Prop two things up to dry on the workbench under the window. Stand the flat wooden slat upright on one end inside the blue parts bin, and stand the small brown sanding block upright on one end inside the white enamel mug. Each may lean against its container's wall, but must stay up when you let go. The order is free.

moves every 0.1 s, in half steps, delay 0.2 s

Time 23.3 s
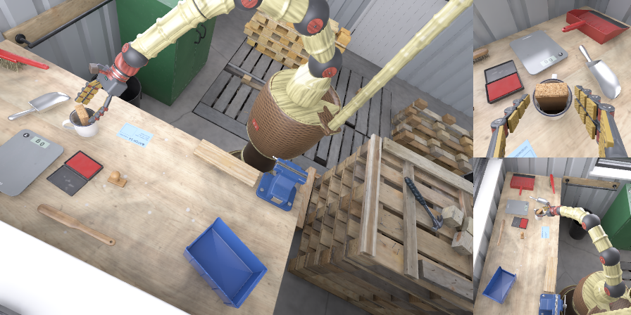C556 R417705403444573461443501583086e534582440

R618452511490506480500
R638462501480510468500
R648478492470516455500
R652488485468518447509
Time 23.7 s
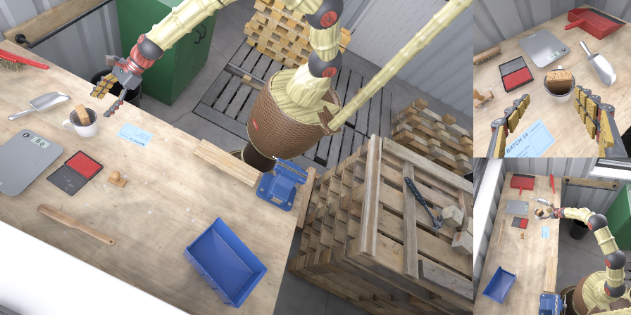C556 R433695406447575460446506584086e544568442

R653496479467520439500
R654502475470522433517
R654506473477522430500
R652510471484520428525
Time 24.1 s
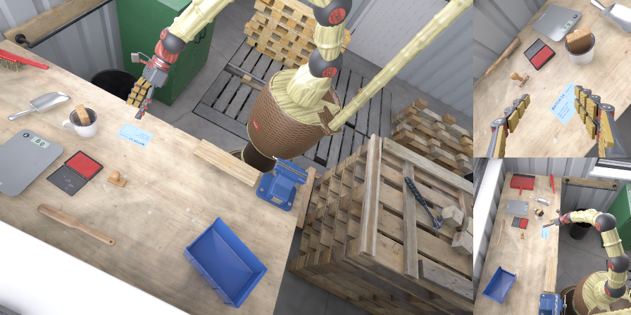C556 R463692404467579449465539585086e552554445

R653514469490518425500
R653520467497516422520
R651524466507514422500
R649526466515510421500
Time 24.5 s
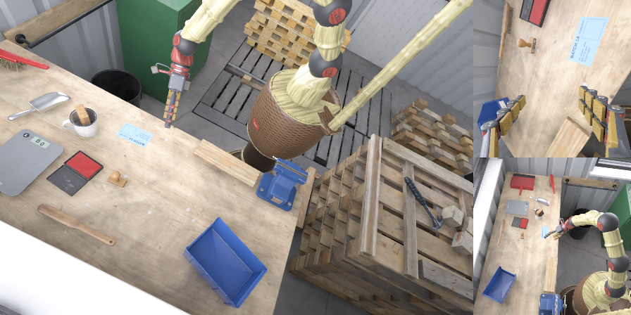C556 R493694398497581442503558581105e554550444

R649530466526506421500
R645536465535502425500
R632540469542498433500
R613542473541494445500
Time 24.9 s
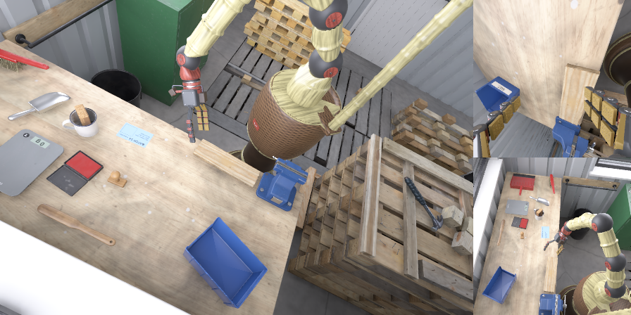C556 R522700391534578447538539584117e550554437

R581536483532494461500
R549530491521494476500
R522516500
R507504503503498496500
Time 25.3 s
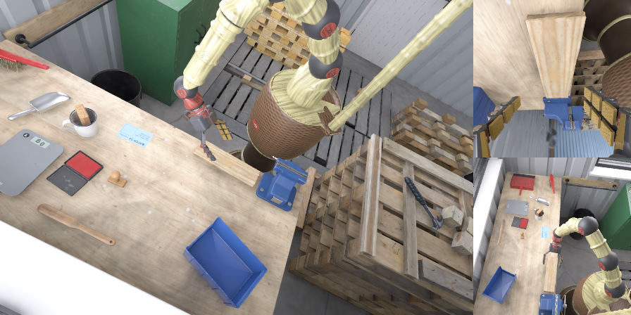C556 R544708385564570468545499589117e545565422

R503496505
hold
hold
hold
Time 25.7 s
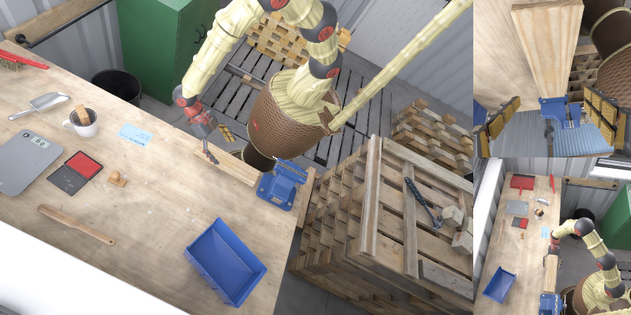C556 R547710384568568473543493590117e543568420

hold
R497498504
hold
hold
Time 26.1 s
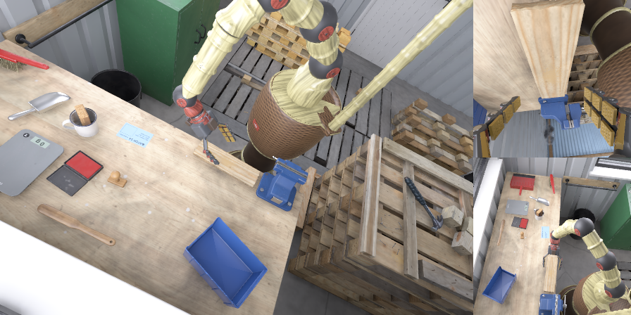C556 R547710384568568473543493590117e543568420

R501496504
hold
hold
R506512501
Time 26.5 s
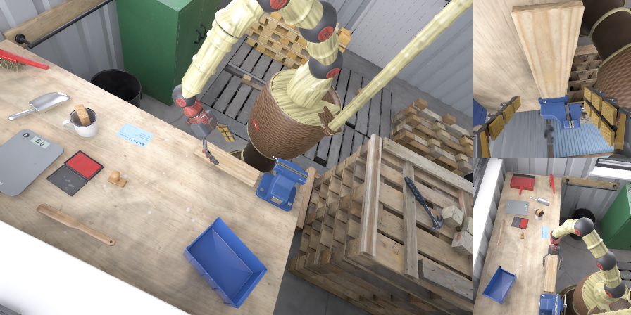C556 R547710384568568473543493590117e543568420

R512528500
R518542500
R519548498
R519548498
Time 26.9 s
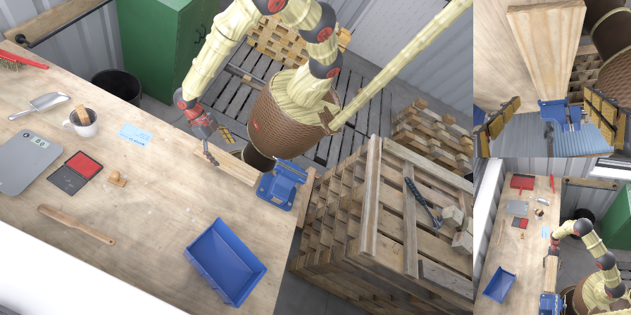C556 R548714384568568473543493590117e542570419

R517542497
R512530500
R510518502
R504506501
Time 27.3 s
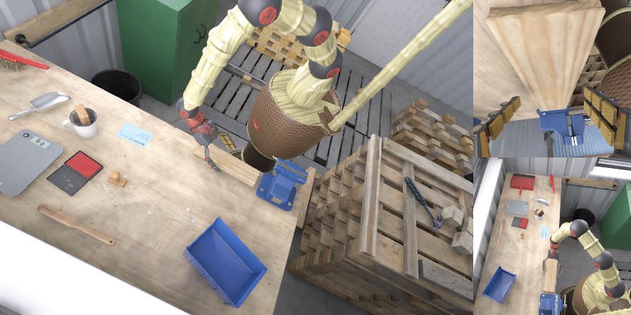C556 R551724383568568473543493590117e539577416

hold
hold
R502496502500500500461
hold
hold
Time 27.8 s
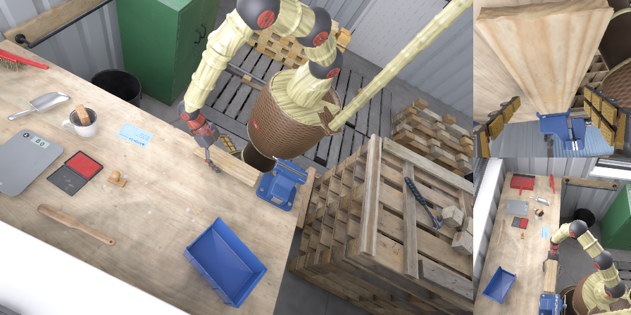C556 R552726383568568473543493590117e539579415

hold
hold
hold
hold
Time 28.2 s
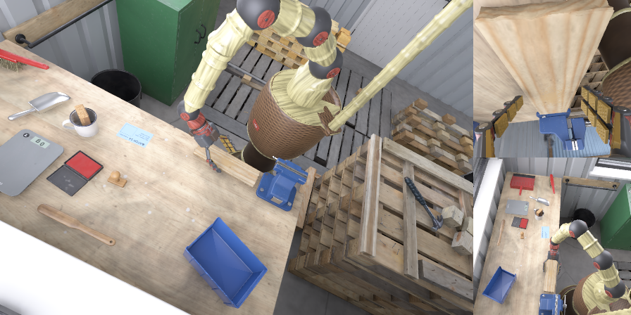C556 R552726383568568473543493590105e539579415

hold
hold
hold
hold
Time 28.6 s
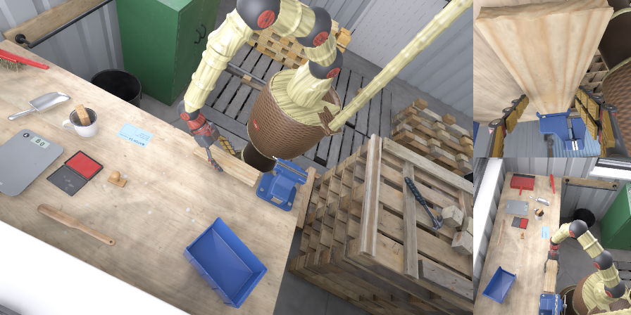C556 R552726383568568473543493590090e539579415

hold
R502484502498500502500
R502464500497498504500
R501434494490494510500
R501408486482488519500
R500388469472478531500
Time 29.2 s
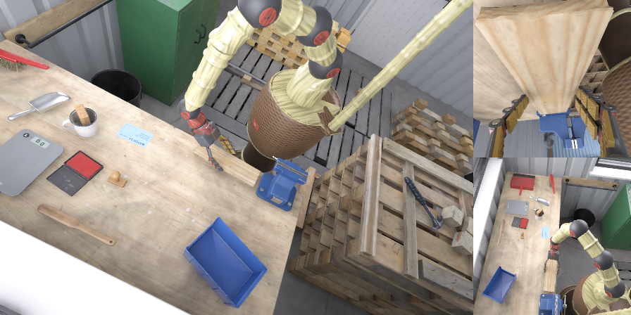C556 R552723383567569472543495590090e540576416

R499378455464470540500
R500378437458462547500
R498382424457458551500
R498388414457454553500
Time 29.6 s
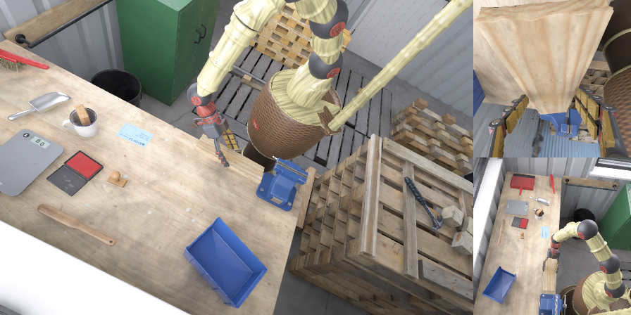C556 R552703377556576468529518594090e555555418

R498394408457452553500
R499402402459450553500
R498408396461450554500
R498414387463450554500
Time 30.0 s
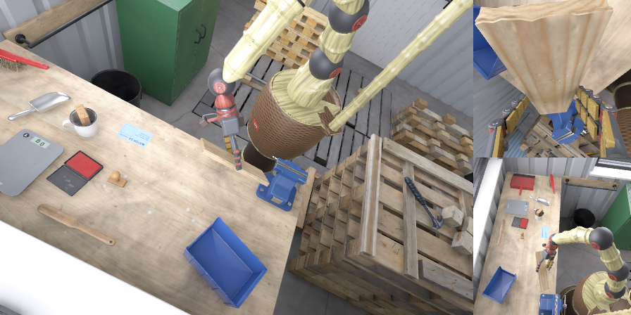C556 R551681359537584460486548586090e578537420

R498420384465450552500
R499426382468452551500
R499430380470454551500
R500438376470454551500
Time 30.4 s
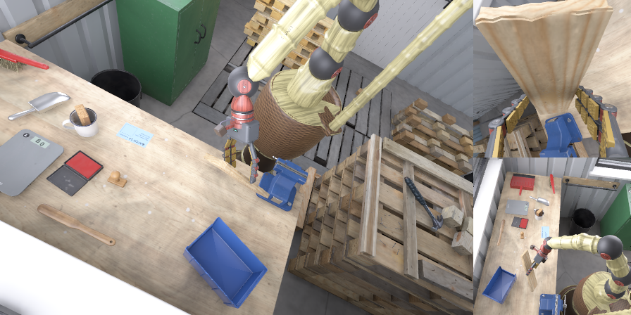C556 R551665337521584450438552560090e592531420

R500444374472456550500
R499456371476458548500
R498468373479462547500
R500488384482468541500
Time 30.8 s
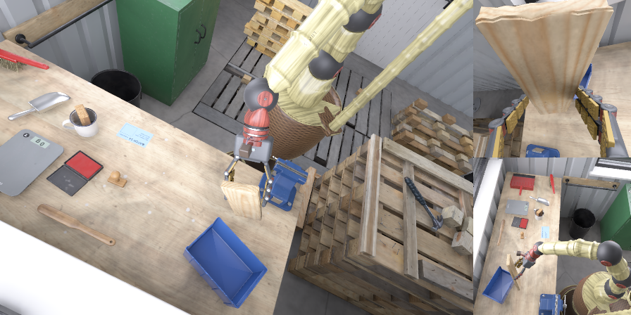C556 R550653311511579439409532525090e597531415

R500506404486474532500
R499522441492484521500
R497526473498492512500
R499516496499496504500
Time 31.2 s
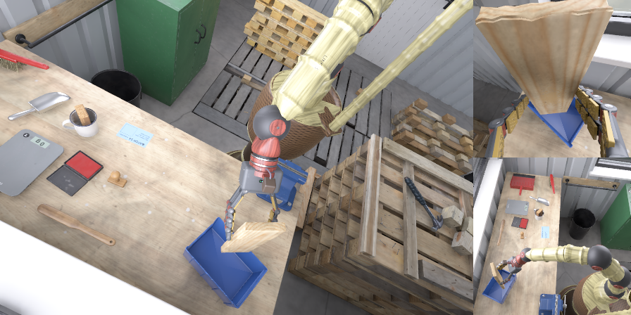C556 R550650287504574433400505499090e596537405

R499504504
hold
hold
hold
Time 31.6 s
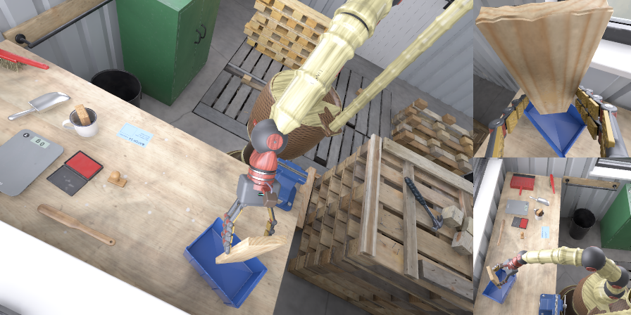C556 R550654282503573432400500495090e595540401

R502512502
R502528502
R501554504498500500500
R499568504
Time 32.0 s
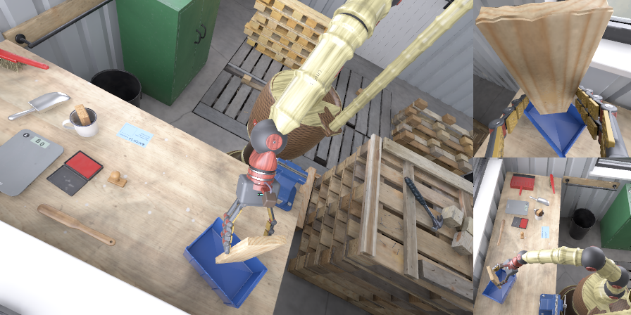C556 R550655282503573432400500495090e595540400

R499578504e471546462
R501574504e473546460
R501570504
R503566505
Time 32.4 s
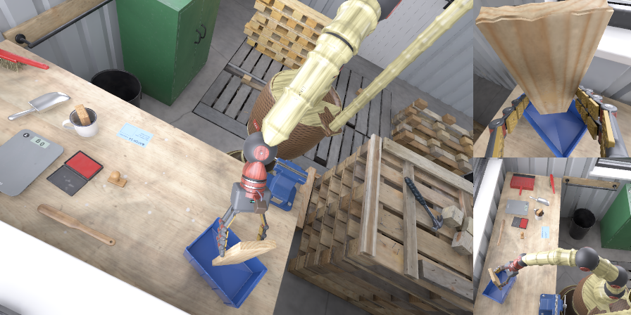C556 R550669282504573432400500495090e591547395

R503556505
R503546505
R501528504
R501514504
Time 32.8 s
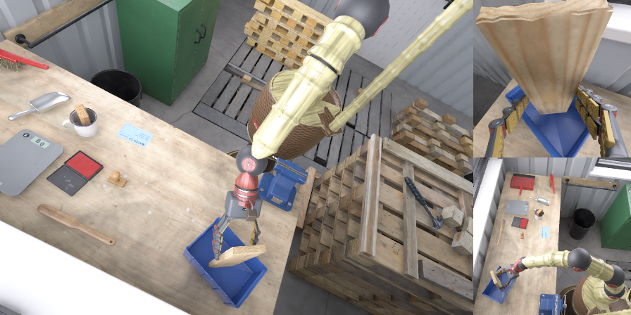C556 R550683282504573432400500495090e588555390

R501502504
hold
hold
hold
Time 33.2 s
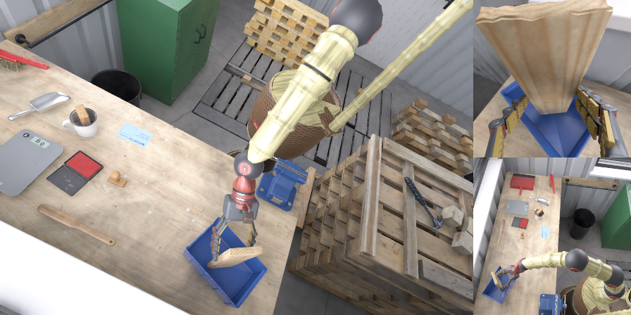C556 R550688282504573432400500495090e587558389

hold
hold
R501494504
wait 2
R503498505
R503502505
R501504504
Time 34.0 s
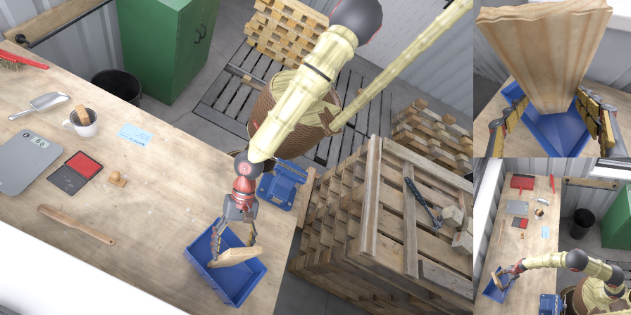C556 R550688283504573432400500495090e587558389

R501506504
R502506502
R502506502
R502504502
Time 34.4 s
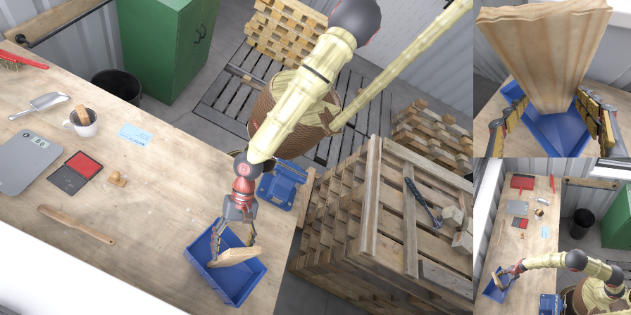C556 R550690283504573432400500495090e586559388

R501496504
hold
hold
hold
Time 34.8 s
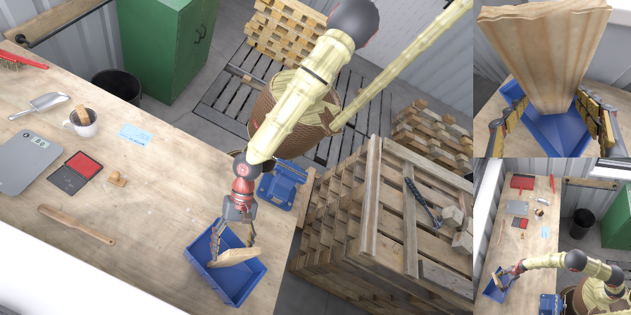C556 R550691283504573431400500495090e586560388

hold
hold
R502496502500500500527
hold
hold
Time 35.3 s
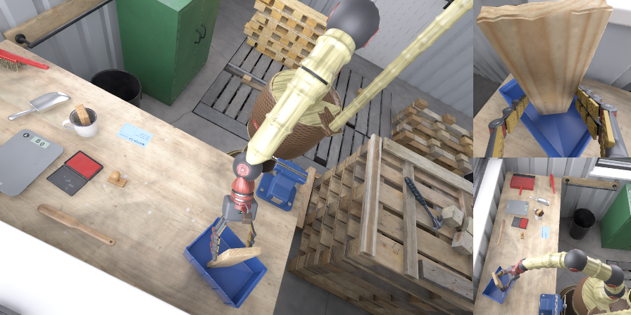C556 R550691283504573432400500495090e586560388

hold
hold
hold
hold
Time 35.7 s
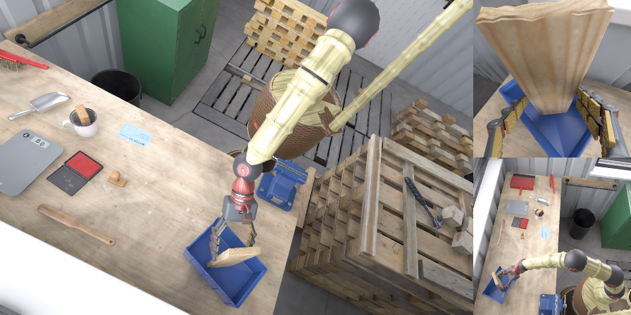C556 R550691283504573432400500495095e586560388

hold
hold
hold
R501494504
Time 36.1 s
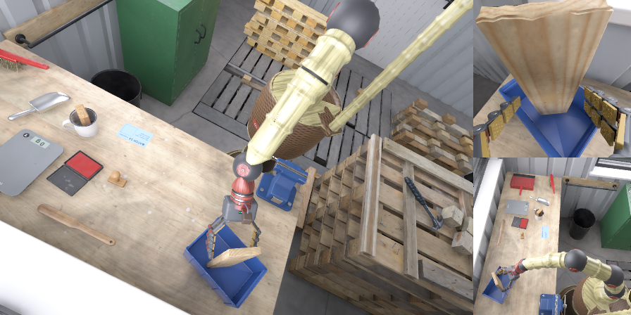C556 R550691283504573432400500495117e586560388

R501484515
R501468527500500500503
R500444543
R500426553500500500506
R497412558
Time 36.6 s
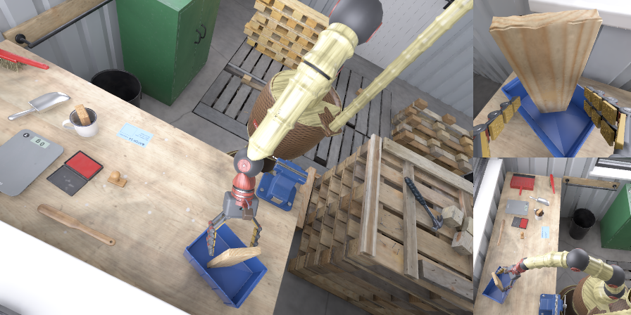C556 R550687286504573432400500495117e587558390

R497408556500500500509
R498406551
R500408543500498498504
R500422531
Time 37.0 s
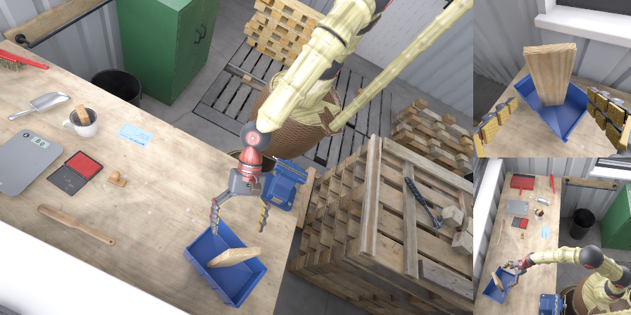C556 R549670296503572431400500495126e591545402

R499442518
R500468510
hold
hold
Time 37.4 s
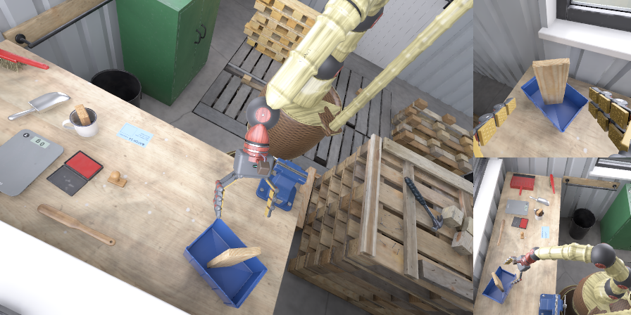C556 R549656301504572431400500495129e596536411

hold
hold
hold
hold
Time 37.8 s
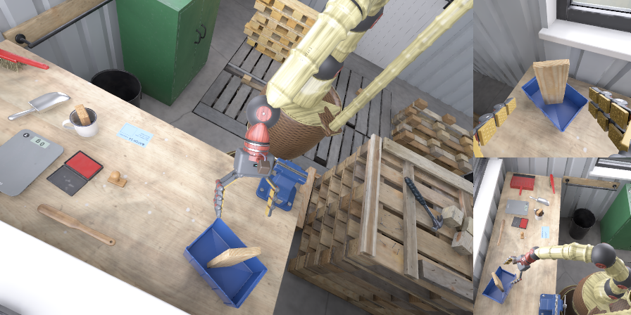C556 R549656301504573431400501494129e596536411

hold
hold
hold
hold
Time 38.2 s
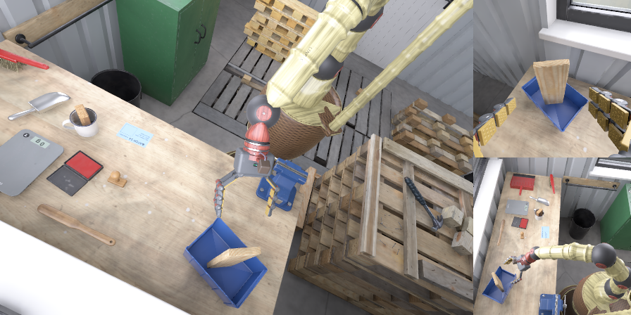C556 R549656302504573431400501494129e596536411

hold
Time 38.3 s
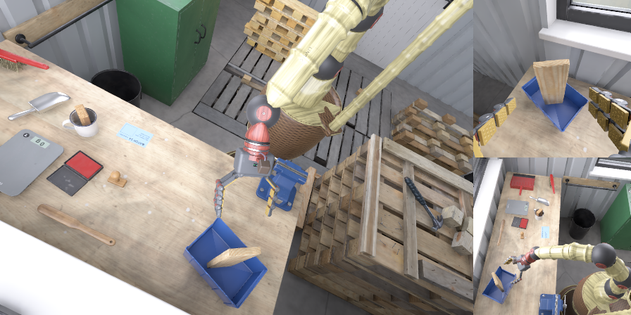C556 R549656302504573431400501494129e596536411

hold
hold
hold
hold
hold
hold
hold
hold
hold
hold
R502496502
done
